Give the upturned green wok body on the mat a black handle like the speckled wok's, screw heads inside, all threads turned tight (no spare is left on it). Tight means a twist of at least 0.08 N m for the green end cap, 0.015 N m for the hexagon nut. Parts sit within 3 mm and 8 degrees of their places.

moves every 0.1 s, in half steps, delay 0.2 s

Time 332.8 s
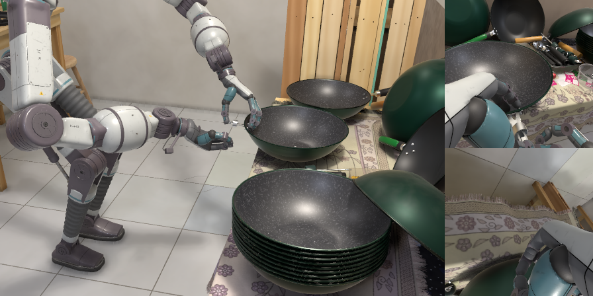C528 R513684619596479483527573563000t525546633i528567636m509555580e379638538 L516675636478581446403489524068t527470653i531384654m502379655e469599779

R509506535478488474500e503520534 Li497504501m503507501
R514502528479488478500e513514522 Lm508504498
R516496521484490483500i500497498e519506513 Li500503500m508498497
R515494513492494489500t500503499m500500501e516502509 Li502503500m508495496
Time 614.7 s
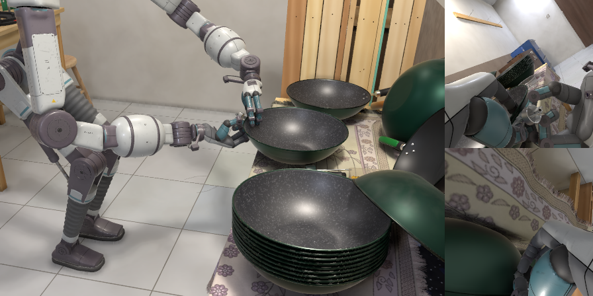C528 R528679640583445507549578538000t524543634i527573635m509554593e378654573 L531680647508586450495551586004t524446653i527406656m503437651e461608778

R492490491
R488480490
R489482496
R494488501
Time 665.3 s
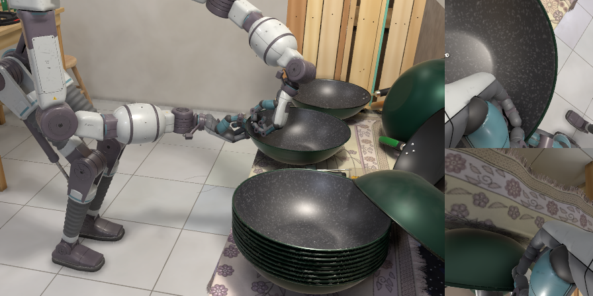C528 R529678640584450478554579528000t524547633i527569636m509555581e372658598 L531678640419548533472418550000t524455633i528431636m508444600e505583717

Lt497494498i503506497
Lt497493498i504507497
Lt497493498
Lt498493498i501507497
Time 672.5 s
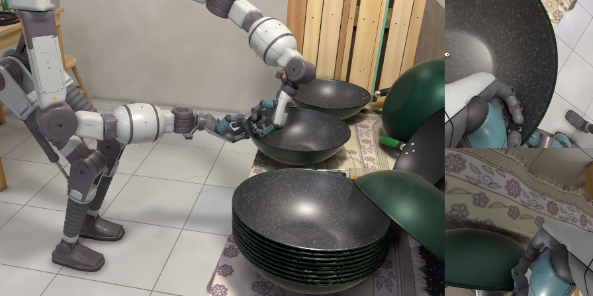C528 R529678640584450478554579528000t524547632i527569635m509555581e372658598 L531678640419548533472418550003t522459633i529427635m508444600e505583717

Lt502492498i501508498
Lt500493498i501508498
hold
Lt498495499i501505498
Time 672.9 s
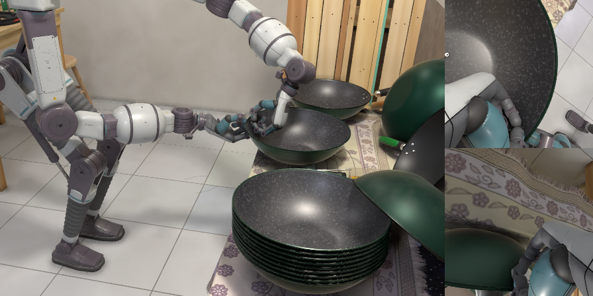C528 R529678640584450478554579528000t525546633i528568635m509555581e372658598 L531678640419548533472418550000t525455633i528431635m508444600e505583717

Lt498495499i502505498
Lt497494499i503506498
Lt497494498i503506498
Lt497493498i503507498
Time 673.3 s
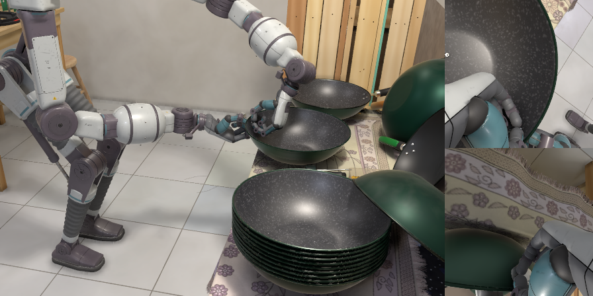C528 R529678640584450478554579528000t525546633i528568635m509555581e372658599 L531678640419548533472418550000t522454634i529431636m508444600e505583717

Lt498493498
Li501506498
Lt497499500i502501500
Lt496502500i504499500
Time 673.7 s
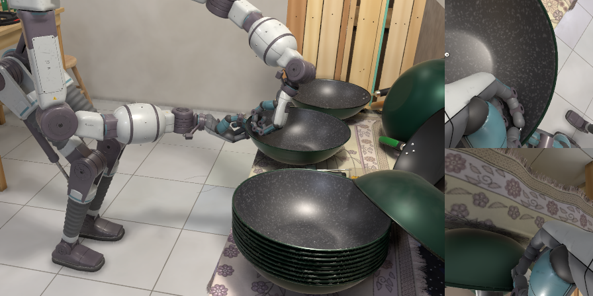C528 R529678640584450478554579528000t525546633i528568635m509555581e372658599 L531678640419548533472418550000t518450633i533435635m508444600e505583717

Lt495503500i504497500
Lt497505500i502496500
Lt502506500i497494500
Lt508507500i493494500
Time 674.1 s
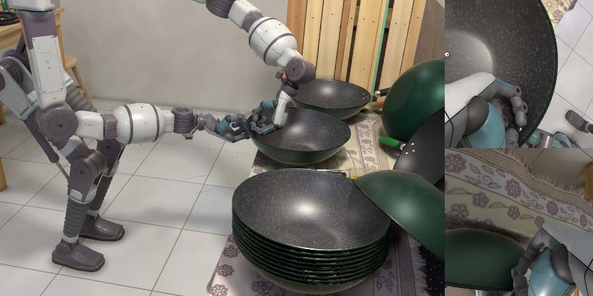C528 R529678640584450478554579528000t525546633i528568635m509555581e372658598 L531678640419548533472418550000t513453633i537433635m508444600e505583717

Lt511506500i491495500
Lt509502500i493499500
Lt505497499i497503499
Lt502493499i499507499
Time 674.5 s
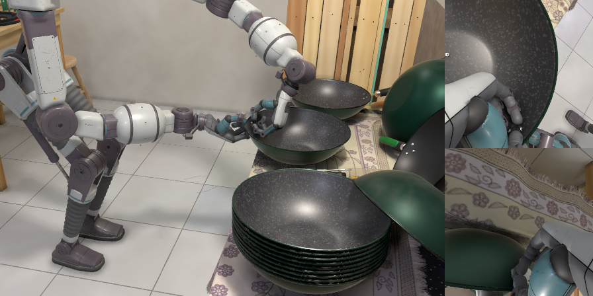C528 R529678640584450478554579528000t525546633i528568635m509555581e372658598 L531678640419548533472418550003t524459633i528427635m508444600e505583717

Lt501492498i501508498
Lt499494499
hold
Lt498495499
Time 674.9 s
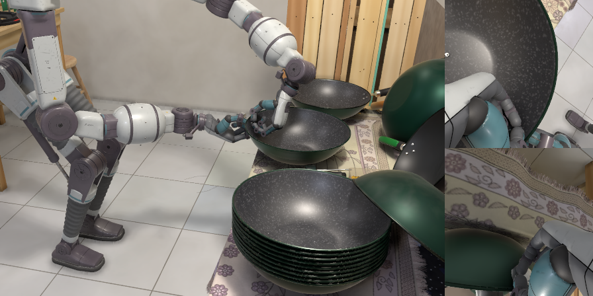C528 R529678640584450478554579528000t525546633i528568635m509555581e372658598 L531678640419548533472418550000t525454633i528431635m508444600e505583717

Lt497495498i502506498
Lt496494498i503506498
Lt497493498i504507498
Lt498493498i503507497
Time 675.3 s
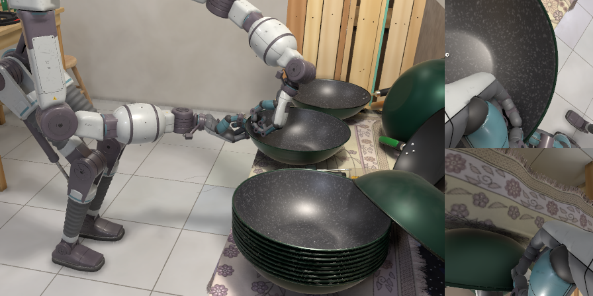C528 R529678640584450478554579528000t525546633i528568635m509555581e372658598 L531678640419548533472418550000t521453633i529432636m508444600e505583717

Lt499493498i501507497
Li500506498
Lt497499500i502501500
Lt496502500i504498500
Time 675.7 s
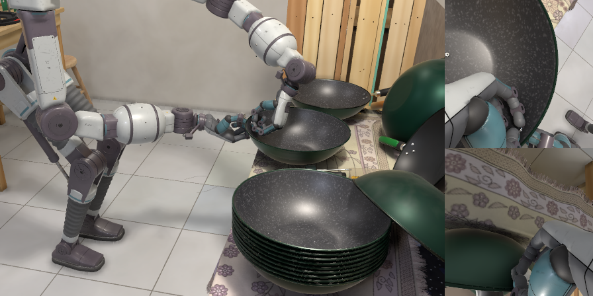C528 R529678640584450478554579528000t525546633i528568635m509555581e372658598 L531678640419548533472418550000t516450634i534435635m508444600e505583717

Li504497500
Lt500506500i500495500
Lt506507500i494494500
Lt510507500i490494500
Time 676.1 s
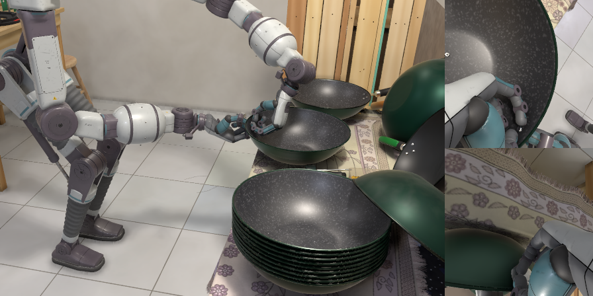C528 R529678640584450478554579528000t525546633i528568635m509555581e372658598 L531678640419548533472418550000t513453634i537433635m508444600e505583717

Rt499503499 Lt510504500i492497500
Lt506499499i495501499
Lt503495499i499505499
Lt502492498i501508498
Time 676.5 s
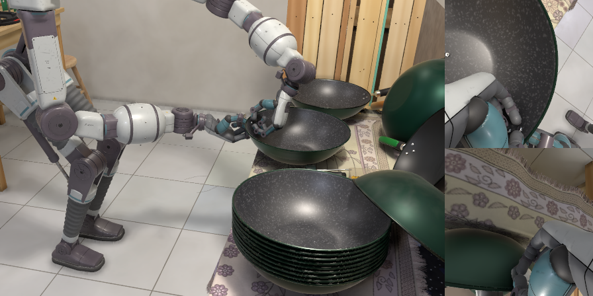C528 R529678640584450478554579528000t525546633i528568635m509555581e372658598 L531678640419548533472418550003t524459633i527428635m508444600e505583717

Lt500493499
hold
Lt498495499i501505498
Lt498495498i502505498
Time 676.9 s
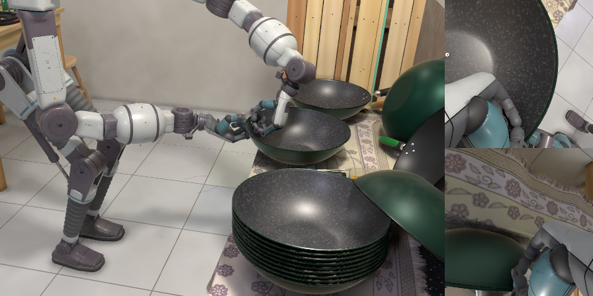C528 R529678640584450478554579528000t525546633i528568635m509555581e372658598 L531678640419548533472418550000t525454633i528431635m508444600e505583717

Lt497494498i503506498
L498502500t497494498
Lt498493498i503507497
Lt498493498
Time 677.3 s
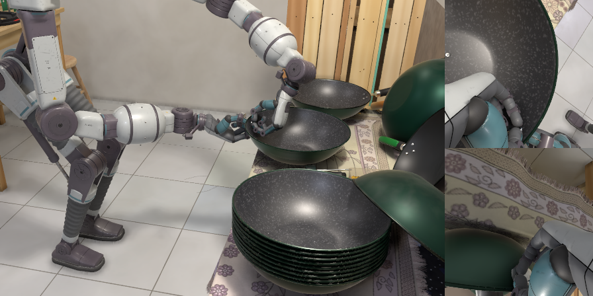C528 R529678640584450478554579528000t524546633i528568635m509555581e372658598 L531678640419548533472418550000t520453633i531432636m508444600e505583717

Lt499493498i501508497
Lt497498500i501503499
Lt496501500i503500499
Lt496503500i503498499
